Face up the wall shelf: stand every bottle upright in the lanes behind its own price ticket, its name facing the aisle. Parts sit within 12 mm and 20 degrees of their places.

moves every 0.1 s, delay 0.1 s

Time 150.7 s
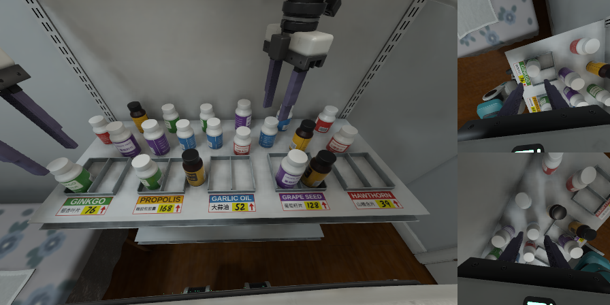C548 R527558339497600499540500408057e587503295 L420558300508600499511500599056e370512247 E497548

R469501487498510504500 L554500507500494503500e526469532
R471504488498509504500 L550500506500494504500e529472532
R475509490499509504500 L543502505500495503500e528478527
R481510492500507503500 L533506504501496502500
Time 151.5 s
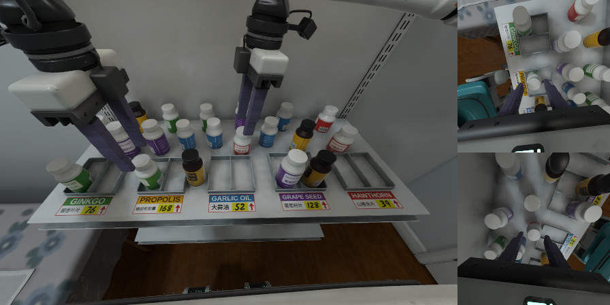C548 R509563331489599498520500402057e582503297 L451561303499600500498500600056e386497265 E497548

L501500500500500500500
R500500500
hold
hold
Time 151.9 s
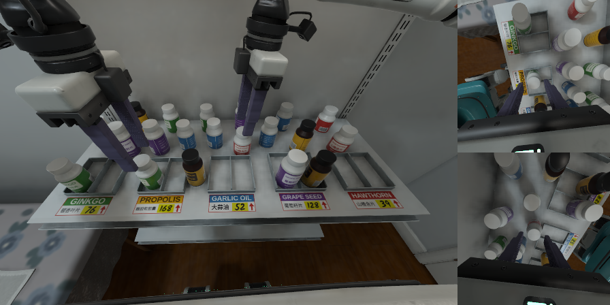C548 R509563331488599498520500402057e583504297 L451562304500600500498500600056e387497265 E497548

hold
L500500501
L500501502
hold
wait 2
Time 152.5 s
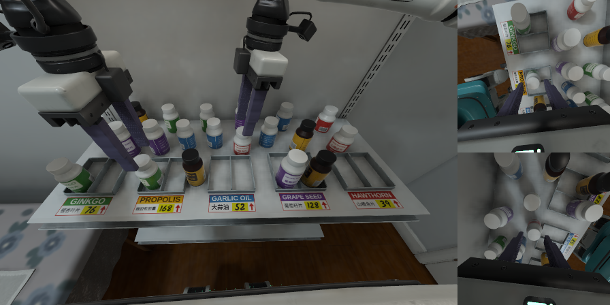C548 R509563331488599498520500402057e583504297 L451562304500600500498500600056e387497265 E497548

R500509500 L500508499
R500517500499500500500 L500515499
R500518500e501504502 L499516500
R500513500 L500512500
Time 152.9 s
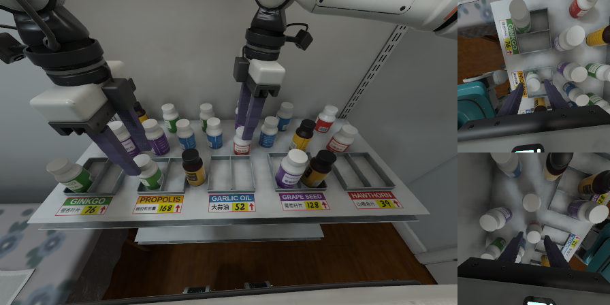C548 R509568331488599497520500402057e583505297 L451566304500600500498500600056e387498266 E497548

R500506499 L500507500
L500502500
hold
R500500500500500500460 L500500500500500500460
R500500500500500500460 L500500500500500500460
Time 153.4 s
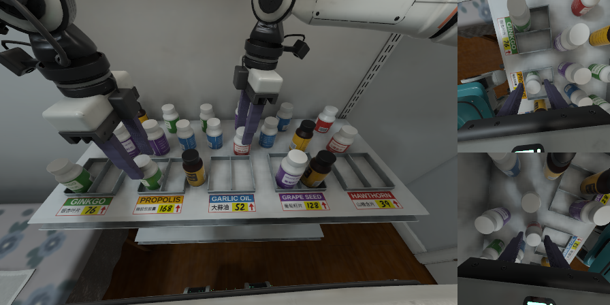C548 R509571331488599497520500402057e583506298 L451569304500600500498500600056e386500267 E497548

R500500500500500500460 L500500500500500500460
hold
R500500500500500500460 L500500500500500500463
R500500500500500500490
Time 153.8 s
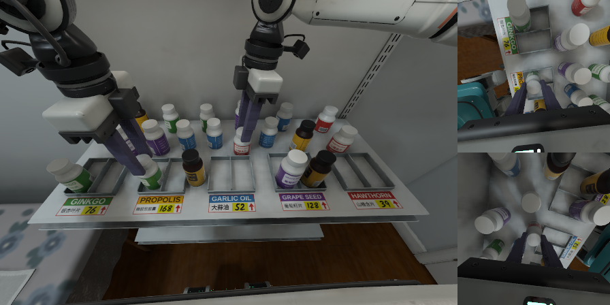C548 R509571331488599497520500402036e583506298 L451569304500600500498500600036e386500267 E497548

R500499500500500500490 L500498500
R500494500500500500490 L500493500
R500487500 L500487500
R500483500 L500483500
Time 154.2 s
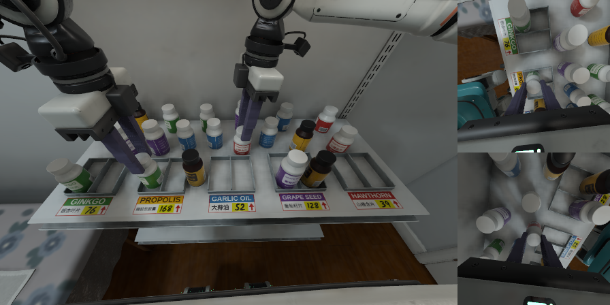C548 R509568331488599497519500402036e583505297 L451566304500600500498500600036e386499266 E497548

R500482500 L500483500
R500489500 L500489500
R500496500
hold
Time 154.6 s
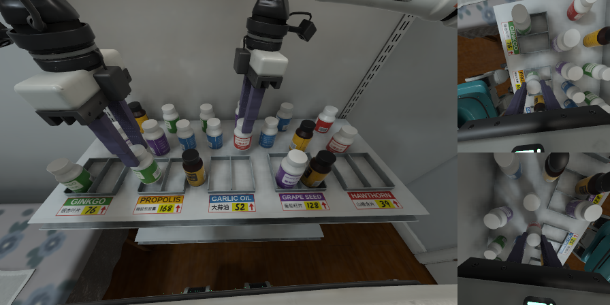C548 R509563331488599497520500402036e583503297 L451561304500600500498500600036e387498266 E497548

hold
R501500499 L500500500500499500500
R504500498 L498500501
R512500495501499500500 L495500502500498500500
R521500490 L491500503500496500500
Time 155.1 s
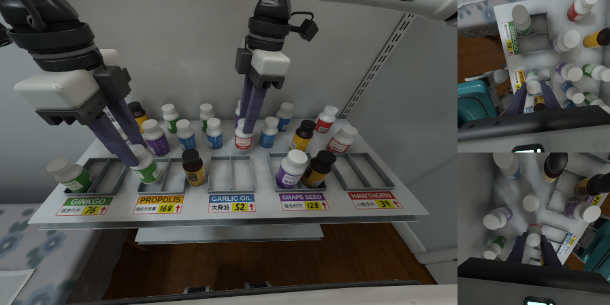C548 R511563330488599498520500402036e585503296 L450561304500600500496500600036e386498265 E497548

R532500486500498500500 L485500506500493500500e493502492
R542500483499497500500 L480499508500490500500e492503491
R550499483499497500500 L474499510500488500500e489506490
R555499485499496500500 L469500512500486500500e488507489
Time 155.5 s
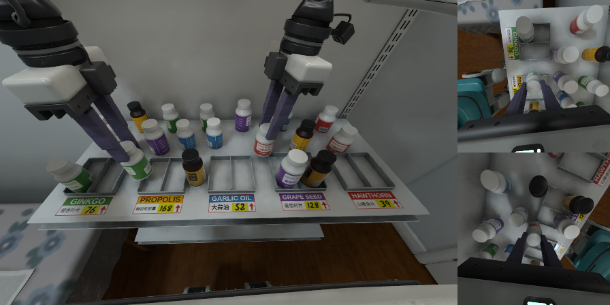C548 R529563323488599498524501403036e602506288 L441561308500600500482500598036e382500261 E497548

R556500488499495500500 L464500513500483500500
R557500492499495499500e535512471 L462500513500482501500
R555500495500495499500e530511471 L462500511500482501500
R552500495500495499500 L463499509501482501500
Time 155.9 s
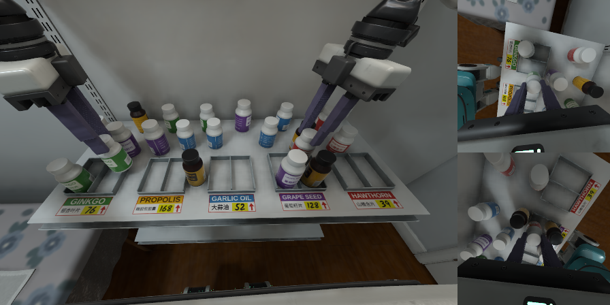C548 R550563320487599497530501405036e615510278 L427561313500600499460501592036e378503257 E497548

R548500490499495499500 L467500506501483501500
R542499485499495499500 L471500503500484501500
R535500480500496499500 L476500500500486500500
R528500477500497499500 L481499499500489500500
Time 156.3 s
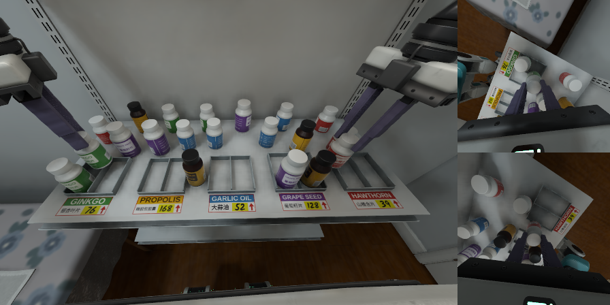C548 R572563313488599496537500407036e628519263 L412561315500600500436500577036e373507251 E497548

R520500478 L486500498500493500500
R514502483499499500500 L491502499500495501500
R508504490 L495504500
R504506495 L498506500500499500500
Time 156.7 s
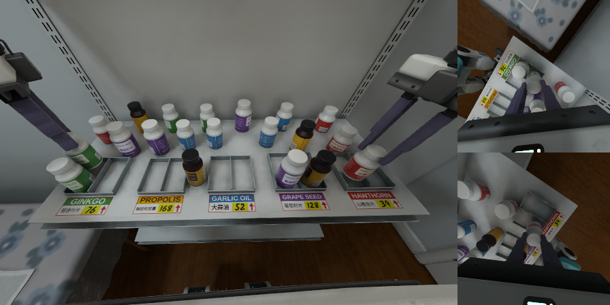C548 R579564306488599495539500408036e632523255 L408562314500600500430500571036e372509250 E497548

R501511498 L499511500
R500514500 L499514500e498502497
R500513500 L500513500
R500510500501500500510 L501509500500500500510
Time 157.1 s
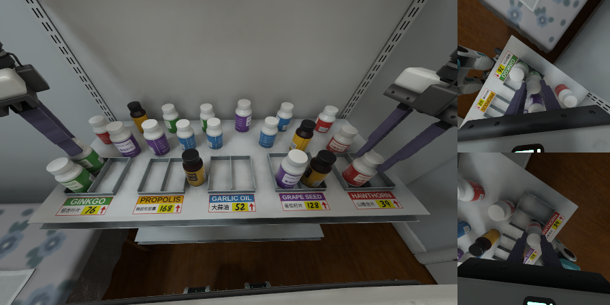C548 R579569305488599495539500408036e633525254 L407567314500600500430500571036e371510249 E497548

R500506500501500500509 L500506500500500500507
R500502500500500500500
hold
hold
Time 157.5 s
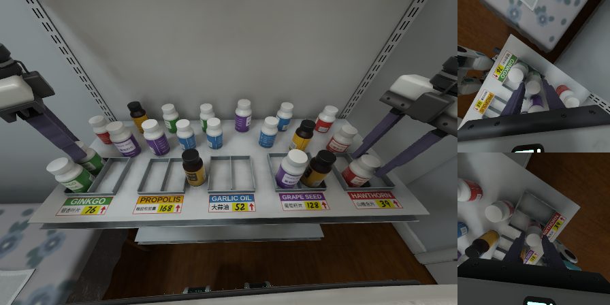C548 R579571305488599495539500408045e633526253 L407569314500600500430500571046e371510249 E497548

hold
hold
hold
hold
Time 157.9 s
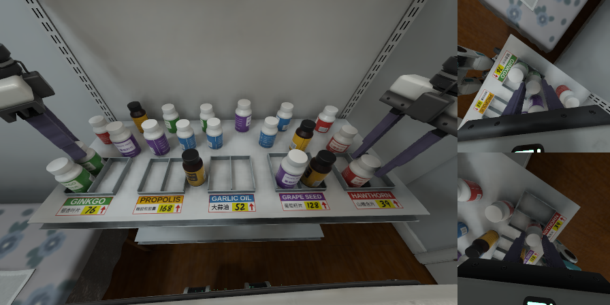C548 R579571305488599495539500408045e633526253 L407569314500600500430500571043e371510249 E497548

hold
R500493500 L500493500
R500487500500500500512 L500487500500500500512
R500485500 L501485500
R500485501 L501485500
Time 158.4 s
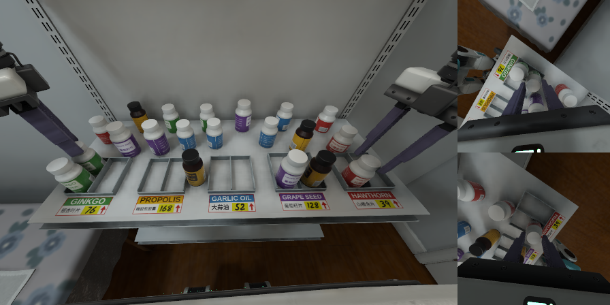C548 R579566305488599495539500408057e633524254 L407564314500600500430500571043e371509249 E497548

R500485505500500499500 L505485502
R500485509501499498500e495488508 L511487504500499500500
R501487517501498497500 L521492508500498500500
R501489526502498496500 L531498512500497500500
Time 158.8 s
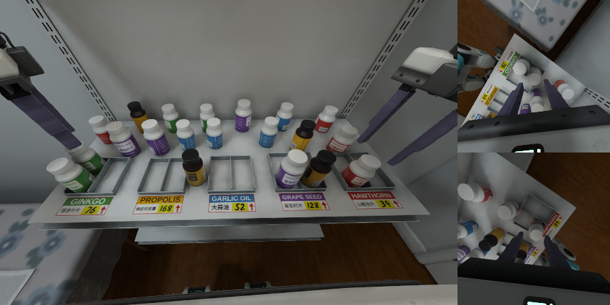C548 R579560310491600496540500409057e630520258 L413559316500600500429500570055e374505253 E497548

R501494537503498494500 L542501516500496500500e523483526
R502499545504497492500 L550500519500496500500e529481530
R503501550504496491500 L554500521500495500500e534483533
R502500553505496491500 L556500522500494499500e537486532
